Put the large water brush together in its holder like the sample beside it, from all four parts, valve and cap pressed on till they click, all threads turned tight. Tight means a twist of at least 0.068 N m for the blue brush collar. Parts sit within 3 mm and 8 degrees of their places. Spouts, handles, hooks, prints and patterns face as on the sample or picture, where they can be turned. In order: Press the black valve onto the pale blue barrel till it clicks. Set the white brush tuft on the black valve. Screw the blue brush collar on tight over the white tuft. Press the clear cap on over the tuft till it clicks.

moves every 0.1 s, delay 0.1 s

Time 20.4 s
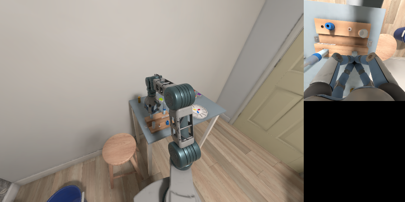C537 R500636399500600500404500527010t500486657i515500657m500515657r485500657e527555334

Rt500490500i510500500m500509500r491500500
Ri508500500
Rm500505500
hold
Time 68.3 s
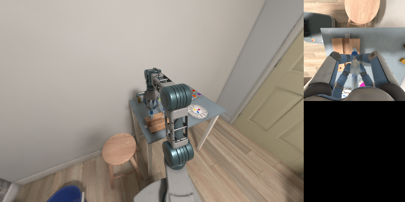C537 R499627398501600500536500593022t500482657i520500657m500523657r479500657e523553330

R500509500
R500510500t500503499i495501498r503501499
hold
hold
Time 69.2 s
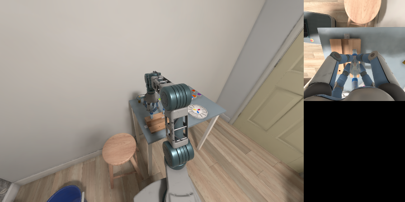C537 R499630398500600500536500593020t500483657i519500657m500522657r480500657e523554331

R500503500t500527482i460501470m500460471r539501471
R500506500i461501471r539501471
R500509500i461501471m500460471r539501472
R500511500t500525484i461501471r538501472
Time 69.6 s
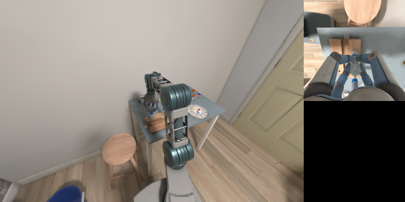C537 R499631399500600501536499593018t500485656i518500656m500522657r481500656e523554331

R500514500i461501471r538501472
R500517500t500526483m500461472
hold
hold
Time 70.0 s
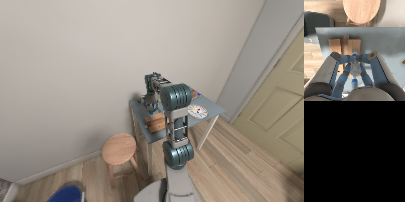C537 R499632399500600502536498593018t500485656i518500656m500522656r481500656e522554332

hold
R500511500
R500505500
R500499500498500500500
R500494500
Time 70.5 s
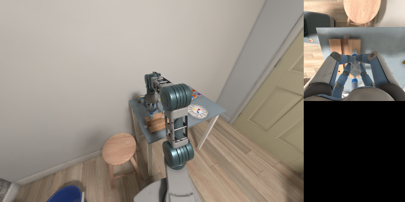C537 R499631398500600501536499593018t500485656i518500656m500522657r481500656e523554331

R500494500
hold
hold
hold
hold
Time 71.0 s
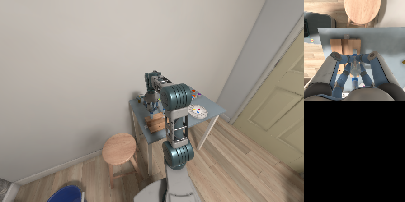C537 R499630398500600500536500593018t500485656i518500656m500522657r481500656e523554331

hold
hold
R500503500
R500506500
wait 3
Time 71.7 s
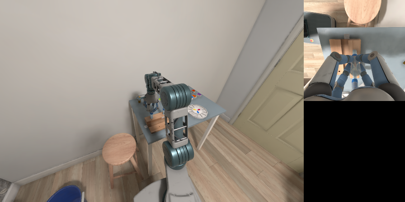C537 R499631398500600500536500593019t500485656i519500657m500522657r481500656e523554331

Rt500520489i469500480m500468481r530500481
Rt500507497i489500495m500488495r511500495
Rt500499500i501500500m500501500r499500500
R500501500t500497500i503500500m500503500r497500500
Rt500496499i505500499m500505499r495500499
Rt500480500i518500500m500518500r482500500
Rt500477500i520500500m500520500r479500500
Rt500483501i515500501m500512501r486500501
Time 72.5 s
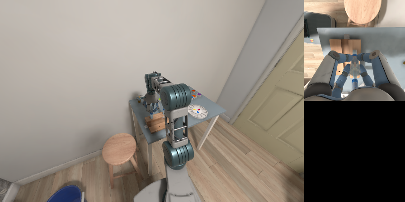C537 R499631398500600500536500593042t500472656i529500657m500533657r470500657e523554331

Rt500494501i506500501m500502501
hold
Rm500498500
hold
R500499500
R500495500
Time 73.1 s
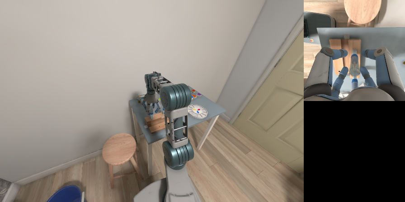C537 R499631398500600500536500593060t500461658i539500658m500539658r460500657e523554331

R500488500
R500477500
R499468499e503499498
R496463496
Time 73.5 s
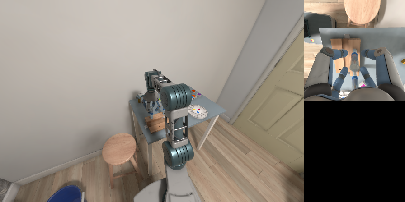C537 R499624398500600500536500593060t500461658i539500658m500539658r460500657e523553330

R493462492
R486466487
R483472484
R486481486
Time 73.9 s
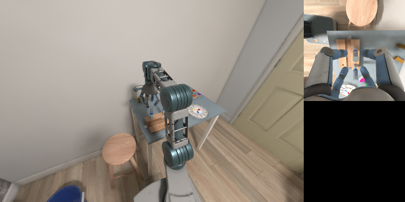C537 R495608394500600500536500593060t500461658i539500658m500539658r460500657e521552327

R491489491
R496495496
hold
hold
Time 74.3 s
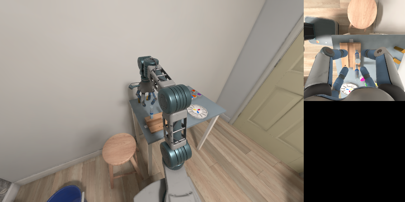C537 R491604391500600500536500593060t500461658i539500658m500539658r460500657e520552326

hold
hold
hold
hold
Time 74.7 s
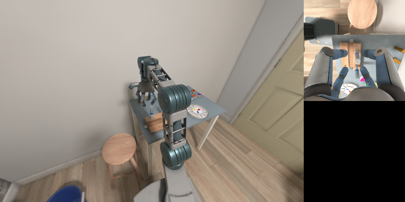C537 R491604391500600500536500593060t500461658i539500658m500539658r460500657e520552326

hold
hold
hold
hold
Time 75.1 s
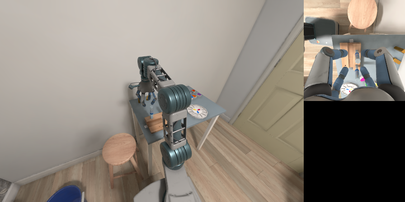C537 R491604391500600500536500593060t500461658i539500658m500539658r460500657e520552326

hold
hold
hold
hold
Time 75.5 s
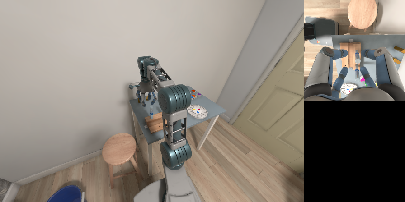C537 R491604391500600500536500593060t500461658i539500658m500539658r460500657e520552326

done
